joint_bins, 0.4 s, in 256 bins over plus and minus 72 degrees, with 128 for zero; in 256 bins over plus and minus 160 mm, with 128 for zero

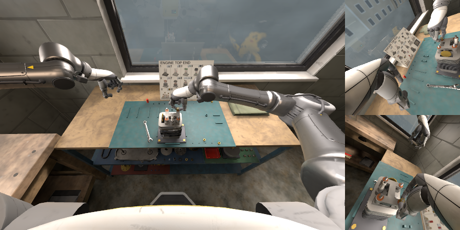R joints 59 49 -60 123 70 -60 11, 557 -30 209, 0 1 -100, 32 95 1, 0, tips 18 39 122, 19 63 123, 7 47 72, -11 44 64. L joints 83 89 -88 129 77 -40 31, 580 287 297, 0 0 -100, -81 58 0, 13, tips 16 -30 123, 18 -72 124, 7 -47 80, -11 -44 71. Torso joints 825. Base. Head 0 50. Camera 133 1 669, 64 0 -77, 0 -100 0

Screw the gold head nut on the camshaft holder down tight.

122 109 123 138 69 71 224 0 127 128 128 128 128 128 128 129 126 128 129 127 128 128 128 128 128 128 128 32 128 128 128 128 128 128 128 128 128 128 128 128 127 128 128 128 128 128
